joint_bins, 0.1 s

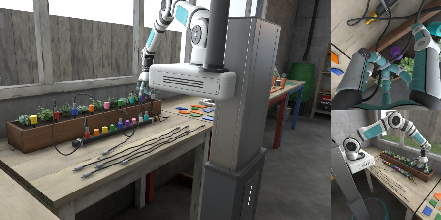R joints 28 61 70 0 49 -29, 643 -308 146, 0 0 -100, 100 1 0, 9, tips 0 -13 132, 89 -29 145, 7 10 132, -7 11 132, -98 -32 141. Torso joints 872. Base. Camera -383 826 455, 59 -77 -25, -78 -62 5

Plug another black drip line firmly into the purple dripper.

128 128 128 128 128 128 0 128 128 128 128 128 128 128 128 128 128 128 128 128 128 128 128 128 128 128
